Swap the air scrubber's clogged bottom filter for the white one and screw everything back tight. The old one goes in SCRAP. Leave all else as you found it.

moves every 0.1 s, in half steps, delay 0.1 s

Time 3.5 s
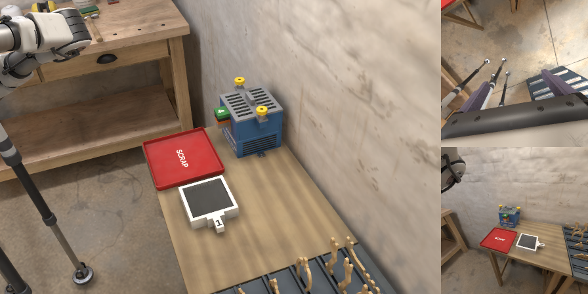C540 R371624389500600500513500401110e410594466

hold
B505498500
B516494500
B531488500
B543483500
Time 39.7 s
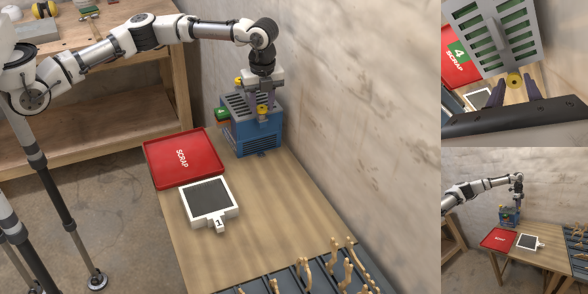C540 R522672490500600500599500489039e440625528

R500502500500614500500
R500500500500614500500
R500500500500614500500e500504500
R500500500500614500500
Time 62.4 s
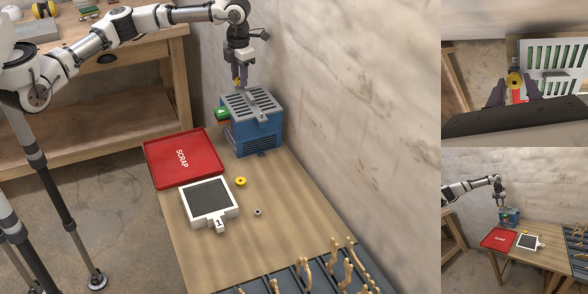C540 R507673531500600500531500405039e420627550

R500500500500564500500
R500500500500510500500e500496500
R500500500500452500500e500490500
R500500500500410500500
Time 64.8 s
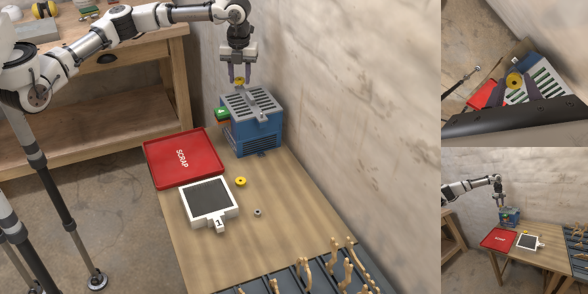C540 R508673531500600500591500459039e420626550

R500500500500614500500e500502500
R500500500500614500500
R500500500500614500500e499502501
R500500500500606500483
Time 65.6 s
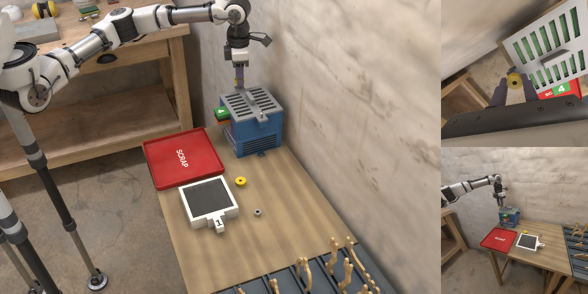C540 R508673531500600500518500402030e420628550

R500500500500390500500e500494500
R500500500500386500500
R500500500500386500490e497490500
R500500500500386500500
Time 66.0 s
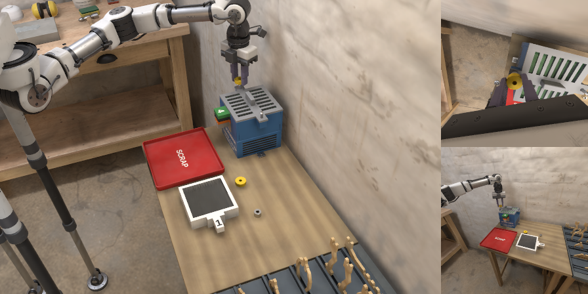C540 R508673532500600500589500454029e419627550

R500500500500386500500
R500500500500386500500e500494500
R500500500499386501500
R500500500499386501500e499488499
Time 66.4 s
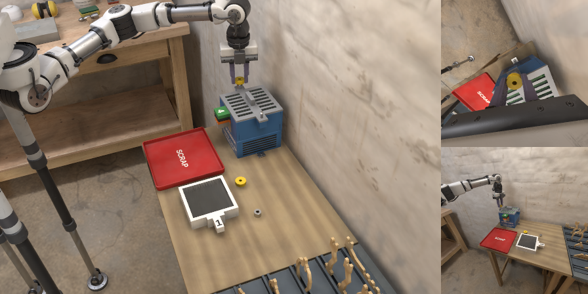C540 R507673532500600500594500535029e419626550

R501500499500386500500
R501500499500394500500
R501500499499432501500
R500500500499474501500
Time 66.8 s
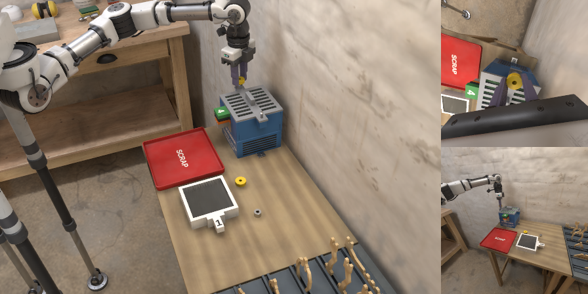C540 R507673532500600500556500583029e419624550

hold
R501500499500500500500
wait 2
R500500500500504500510
R500500500500514500500
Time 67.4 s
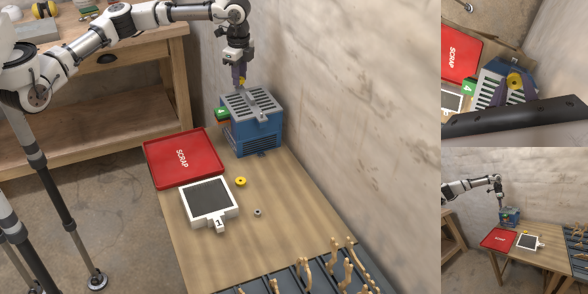C540 R507673532500600500558500582029e419624550

R500500500500552500500e500498500
R501500499500592500500
R500500500500610500500e500502500
R500500500499614501500
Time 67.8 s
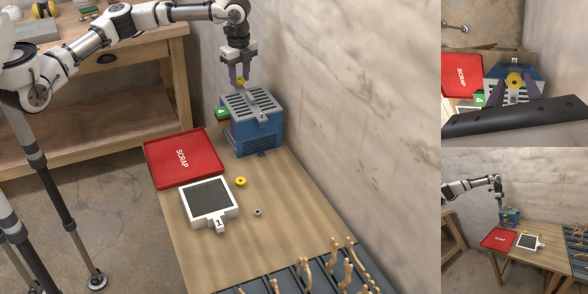C540 R508673531500600500592500540039e419625550

R499500501500614500500
R500500500500614500500e501506501
R500500500500614500500
R500500500500614500500e500500500
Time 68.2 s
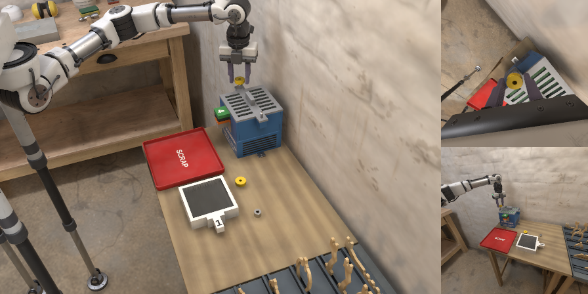C540 R508672531500600500591500459039e420626550

R500502500500614500500
R500500500500614500500
R500500500499614501500e500504500
R500500500500604500483
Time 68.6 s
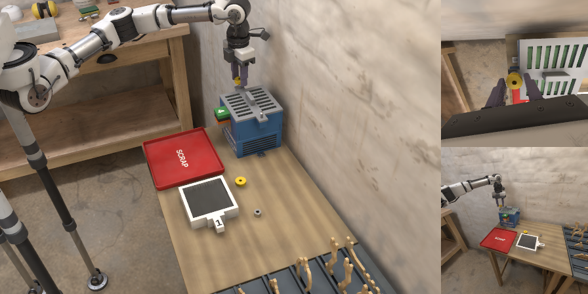C540 R507673531500600500531500405039e420628550

R500500500500562500500
R500500500500512500500
R501500501500454500500e500494500
R500500500500410500500
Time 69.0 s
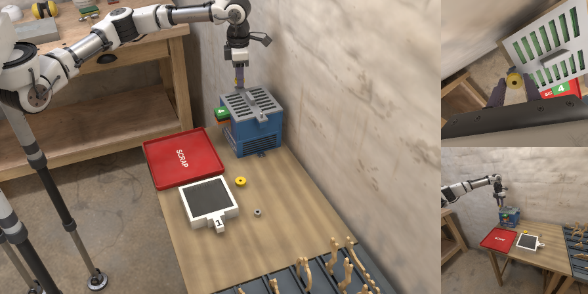C540 R508673531500600500526500404029e420628550

R500500500500390500500e500494500
R500500500500386500500
R500500500500386500500e500494500
R500500500500386500490
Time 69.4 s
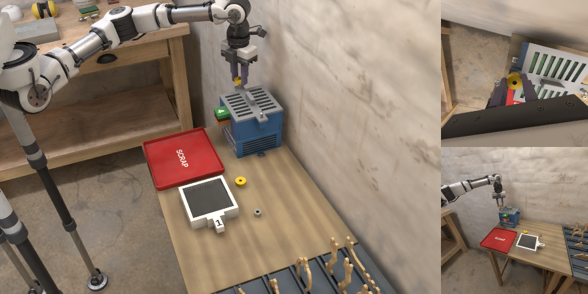C540 R508673531500600500584500445029e419627550

R500500500500386500500e500492500
R500500500500386500500
R500500500500386500500e501490499
R500500500499386501500
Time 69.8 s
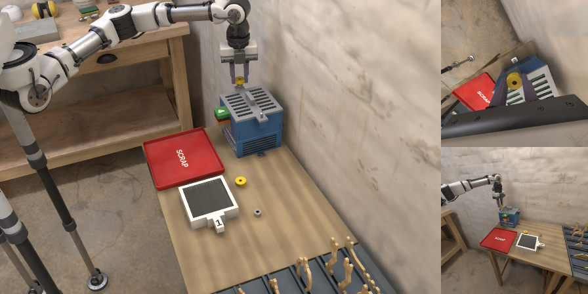C540 R507673532500600500597500525029e419625550

R500500500499386501500e501492499
R500500500499394501510
R500500500499436501500
R500500500500488500500
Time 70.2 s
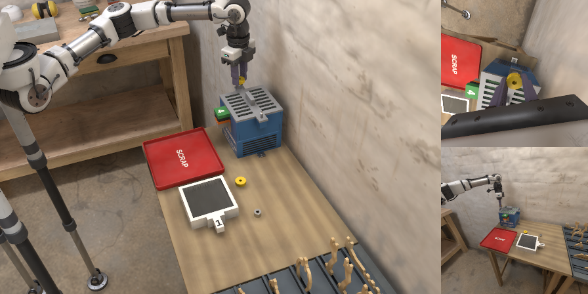C540 R507673531500600500559500581029e419624550

R500500500500546500500
R500500500499590501500e501502499
R501500499499610501500
R500500500500614500500e503504500
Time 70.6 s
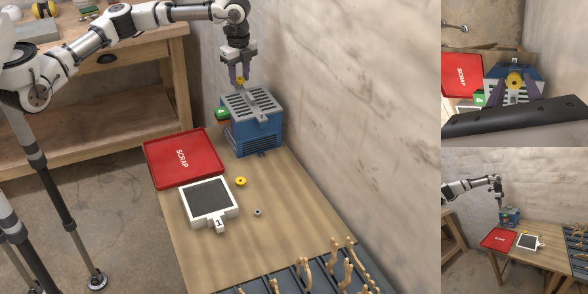C540 R508672532500600500592500540039e419625550

R500500500500614500500
R500500500500614500500e500504500
R500500500500614500500
R500500500500614500500e500504500
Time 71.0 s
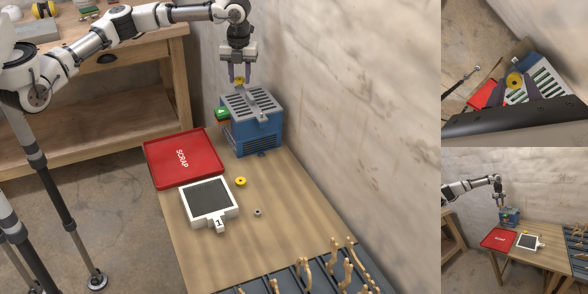C540 R508672532500600500591500459039e420626550

R500500500500614500500
R500500500500614500500e500502500
R500500500500614500500
R500500500500606500483
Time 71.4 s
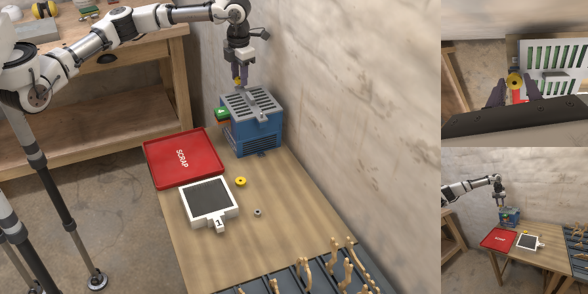C540 R508672532500600500531500405039e420627550

R500500500500564500500
R500500500500512500500e499494501
R500500500500452500500
R500500500500410500500
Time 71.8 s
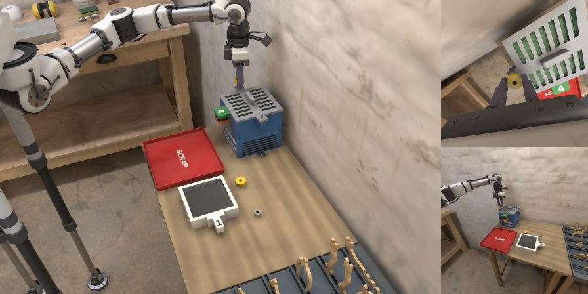C540 R508672531500600500518500402029e420628550

R500500500500390500500e499494501
R500500500500386500500
R500500500500386500490e497490500
R500500500500386500500
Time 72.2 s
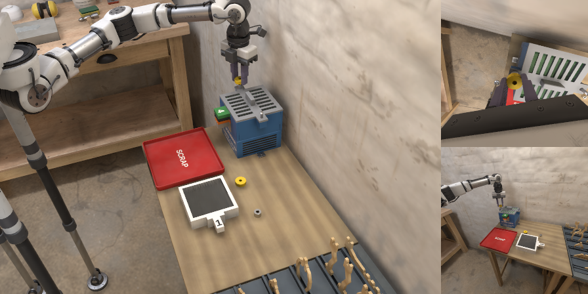C540 R508672532500600500584500445029e419626550

R500500500500386500500
R500500500500386500500e500494500
R500500500500386500500
R500500500499386501500e499488499
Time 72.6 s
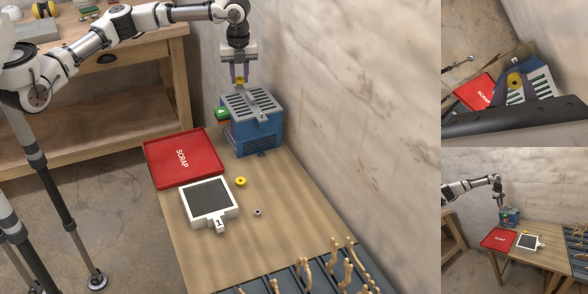C540 R507672532500600500597500525029e419625550

R500500500499386501500
R500500500500392500500
R501500499500432500500
R501500499499474501500
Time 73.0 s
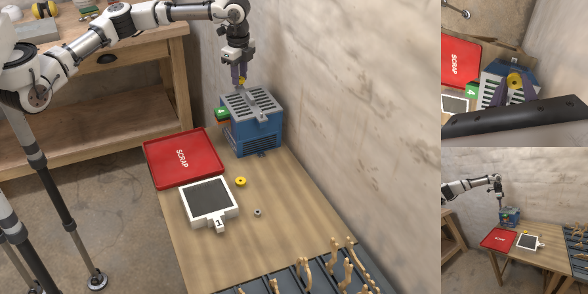C540 R507672532500600500558500582029e419624550

hold
hold
R500500500499504501510
R500500500499516501500
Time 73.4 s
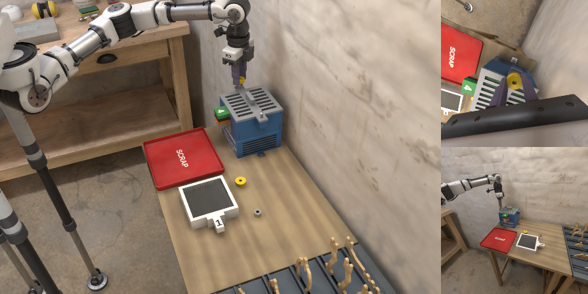C540 R507672532500600500556500583029e419625550

R500500500499552501500e501498499
R500500500500590500500
R500500500500610500500e503504500
R500500500500614500500
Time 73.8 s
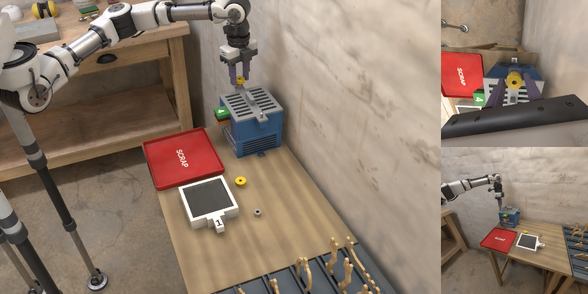C540 R508672531500600500592500540039e419625550

R500500500500614500500e500502500
R500502500500614500500
R500500500500614500500
R500500500500614500500e503506500
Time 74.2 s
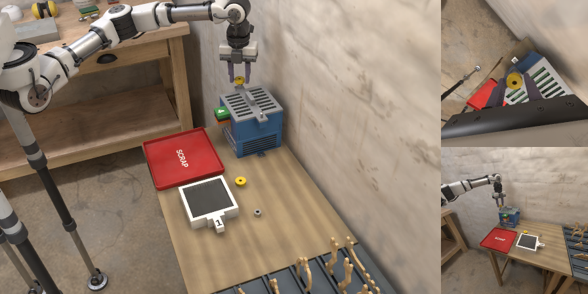C540 R508672531500600500591500459039e420627550

R500500500500614500500
R500500500500614500500e500500500
R500500500500614500500
R500500500500606500483
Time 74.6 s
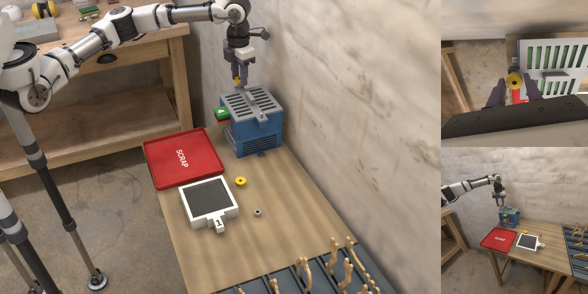C540 R508672532500600500521500402039e420627550

R500500500500564500500
R500500500500512500500e500496500
R500500500500452500500
R500500500500410500500e499494501
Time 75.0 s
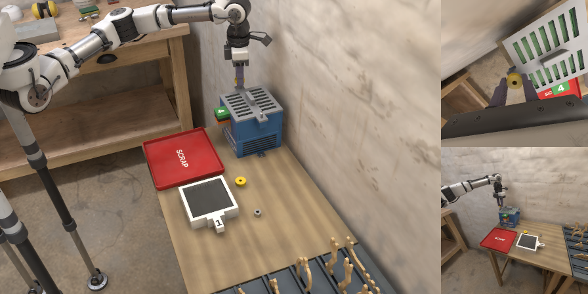C540 R508672531500600500518500402030e420628550

R500500500500390500500
R500500500500386500500e500492500
R500500500500386500500
R500500500500386500500e500492500
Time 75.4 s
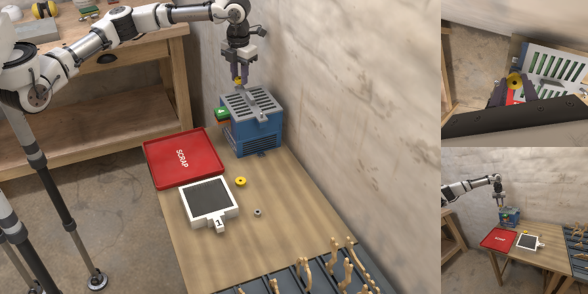C540 R508672532500600500584500445030e419627550

R500500500500386500500
R500500500500386500500e501490499
R500500500499386501500
R500500500499386501500
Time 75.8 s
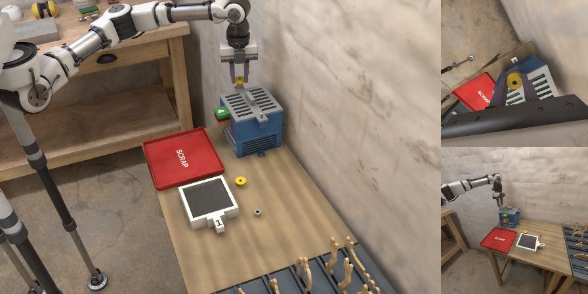C540 R507672532500600500594500535030e419625550

R500500500501386501500e501492499
R500500500501394501510
R501500499499436501509
R501500499499488501500
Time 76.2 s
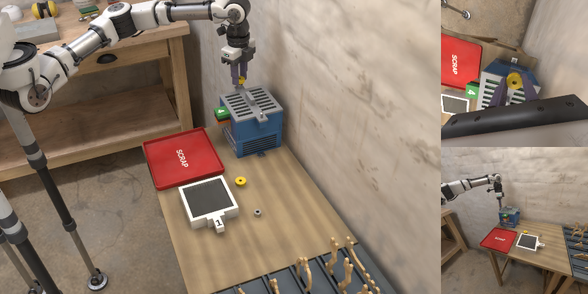C540 R508672531500600500558500581037e419625550

R500500500500546500500e500500500
R500500500500590500500
R500500500500610500500e500502500
R500500500500614500500
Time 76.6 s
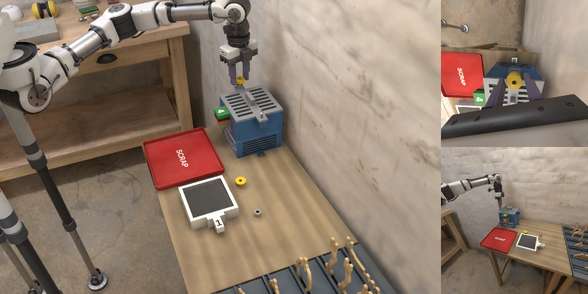C540 R508672531500600500592500540039e419625550

R500500500500614500500
R500500500500614500500e500504500
R500500500500614500500
R499500501500614500500e499502501
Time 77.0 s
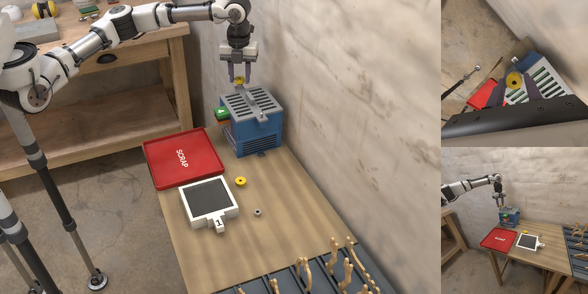C540 R508672531500600500591500459039e420626550

R500500500500614500500
R500500500500614500500e500504500
R500500500500614500500
R500500500500606500483e500502500
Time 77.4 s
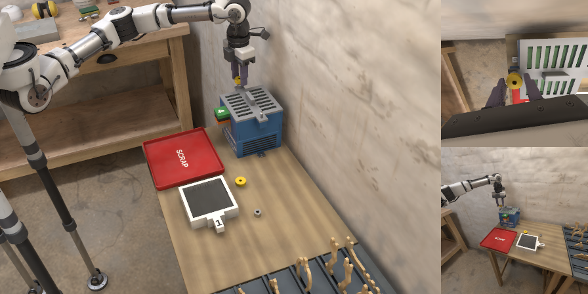C540 R508672531500600500531500405039e420628550

R500500500500564500500
R500500500500512500500
R500500500500452500500
R500500500500410500500e500496500
